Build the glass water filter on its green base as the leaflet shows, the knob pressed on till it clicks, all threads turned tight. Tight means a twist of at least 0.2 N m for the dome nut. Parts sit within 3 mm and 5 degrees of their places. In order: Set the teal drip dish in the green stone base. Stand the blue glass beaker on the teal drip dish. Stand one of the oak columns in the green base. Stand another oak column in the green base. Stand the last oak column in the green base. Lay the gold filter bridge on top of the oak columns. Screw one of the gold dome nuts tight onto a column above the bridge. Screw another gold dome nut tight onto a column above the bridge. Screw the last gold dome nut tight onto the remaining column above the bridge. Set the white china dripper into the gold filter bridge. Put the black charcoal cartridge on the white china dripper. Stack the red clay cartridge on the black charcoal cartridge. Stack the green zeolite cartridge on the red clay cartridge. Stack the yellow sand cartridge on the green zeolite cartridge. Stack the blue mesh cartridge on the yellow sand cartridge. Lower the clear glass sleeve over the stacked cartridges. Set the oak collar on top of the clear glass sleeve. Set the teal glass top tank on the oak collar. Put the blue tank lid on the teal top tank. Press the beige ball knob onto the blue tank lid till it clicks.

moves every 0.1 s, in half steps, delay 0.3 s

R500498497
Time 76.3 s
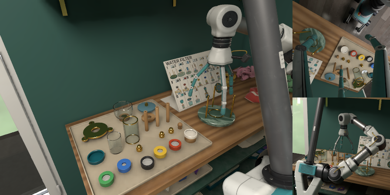C528 R560589407500600500412500452175t500404700i583548700m417548700e642549420

hold
R500500497
Re504502501
Re507498500
Re508494499
R498498496e508492499
Re508490499
R498500499e510488497
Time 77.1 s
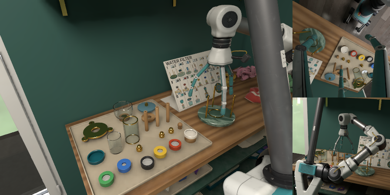C528 R560589407500600500412500452175t500404700i583548700m417548700e642549420

Re511484496
Re512482494
Re512480494
Re512478494
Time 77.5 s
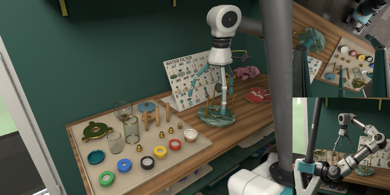C528 R560589407500600500412500452175t500404700i583548700m417548700e643546419

Re513476492
Re513474492
Re513472492
R498500499e513468492
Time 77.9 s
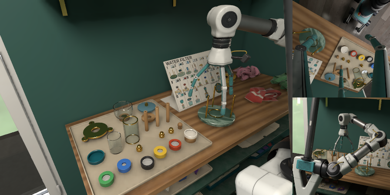C528 R560589407500600500412500452175t500404700i583548700m417548700e645542417

Re513466490
Re512468491
Re512468491
Re510468493
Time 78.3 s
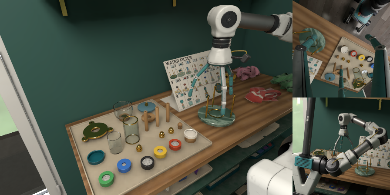C528 R560589407500600500412500452175t500404700i583548700m417548700e646536415

Re510466493
Re510466493
Re509466494
R498498496e509466494
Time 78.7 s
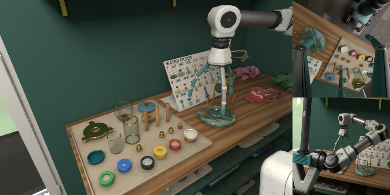C528 R560589407500600500412500452175t500404700i583548700m417548700e648529414

Re506466495
Re506466495
R500498497e508468496
Re507468498
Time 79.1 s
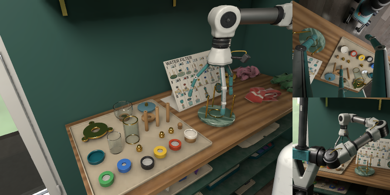C528 R560589407500600500412500452175t500404700i583548700m417548700e649522412

Re505466496
Re504468498
Re504468498
Re503470500
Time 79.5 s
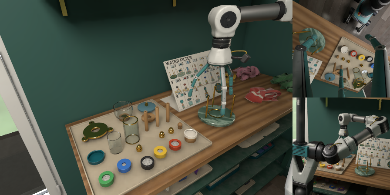C528 R560589407500600500412500452175t500404700i583548700m417548700e649516411

Re503470500
R498496496e502472501
Re502472501
Re502472501
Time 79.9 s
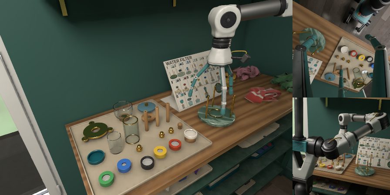C528 R560589407500600500412500452175t500404700i583548700m417548700e648509411

Re502472501
R500496497e503476502
Re503480502
Re503484502
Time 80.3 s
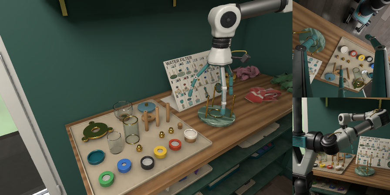C528 R560589407500600500412500452175t500404700i583548700m417548700e648503411

Re503488502
hold
Re504492501
R500496497
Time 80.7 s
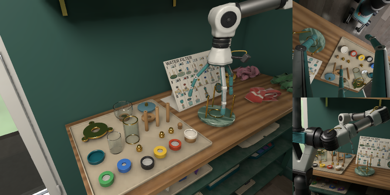C528 R560589407500600500412500452175t500404700i583548700m417548700e647499412

hold
hold
hold
B500500501
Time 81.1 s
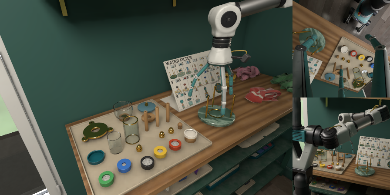C528 R560589407500600500412500452175t500404700i583548700m417548700e647497412

B500502507
B501505517
B502509529
B503512540
B503515550
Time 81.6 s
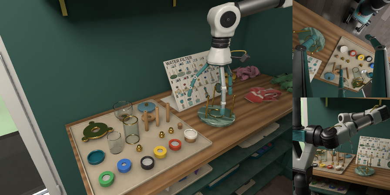C528 R559589407500600500413500450175t500404700i583548700m417548700e646497412

B503518559
B504520566
B504521572
B504522576
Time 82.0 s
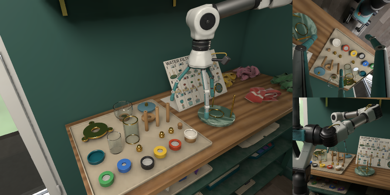C528 R539589401500600500420500440175t500404700i583548700m417548700e626497417

B504522578
B504522578
B503522577
B503522574
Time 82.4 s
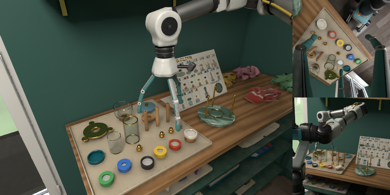C528 R507589385500600500436500424175t500404700i583548700m417548700e590497420

B504520568
B504518561
B503516553
B502513544
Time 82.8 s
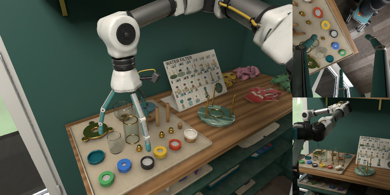C528 R480589361500600500455500411175t500404700i583548700m417548700e553497414

B502509533
B501506521
B501503510
hold
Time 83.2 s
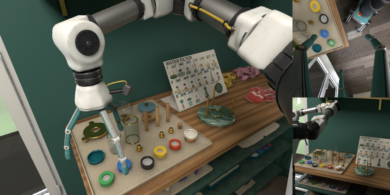C528 R465589342500600500469500405175t500404700i583548700m417548700e527497406

hold
hold
hold
hold
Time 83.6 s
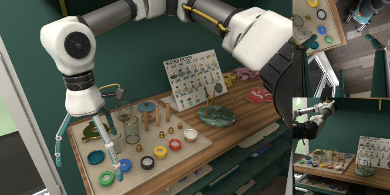C528 R462589339500600500471500404175t500404700i583548700m417548700e521497403

R494500511t500504500i496498500m504498500
R488502526500502500500t500510500i492495500m509495500
R481504539500504500500t500512500i490494500m510494500
R482504541500504500500t500511500i490495500m509494500
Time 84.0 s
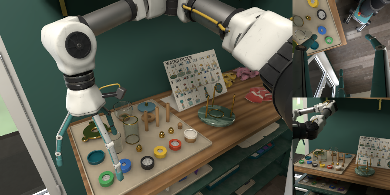C528 R462589339500600500471500404175t500404700i583548700m417548700e521497403

R480502540t500511500i490495500m509495500
R482502541502504501500t500511500i490495500m510495500
R480502540t500511500i491494500m510495500
R480504540500504500500t500511500i491494500m510494500
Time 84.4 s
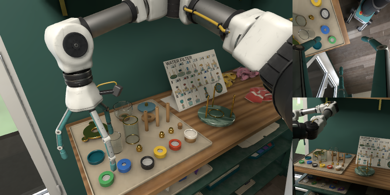C528 R459590346500600499469499405151t500418700i570541700m429540700e523499404

R480504540500504500500t500511500i491494500m509494500
R482504541t500511500i490495500m510494500
R483504540502504501500t500511500i490495500m510494500
R481502539t500511500i490494500m510494500
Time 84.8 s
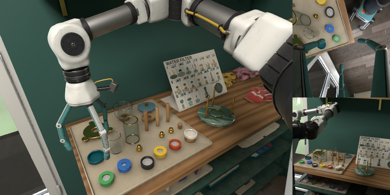C528 R455591354500600499467500405122t500433700i559534700m442534700e524501406

R481504539502504501500t500502500i498499500m502499500
R480504540t500511499i487492499m514492499
R482508541500504500500t500502500i498499500m502499500
R482508541500504500500t500504500i496498500m503498500
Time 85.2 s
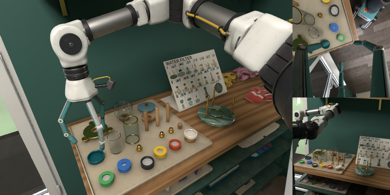C528 R452592361500600500465500406094t500447700i546527700m454526700e526503408

R481512539e500508503
R481514539502504501500
R481516536
R482518534502504501500
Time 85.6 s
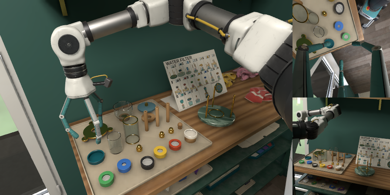C528 R448594369500600499463499407084t500451700i542524700m458524700e526505408

R485522534500504500500
R485524534
R486528532500504500500
R486530529
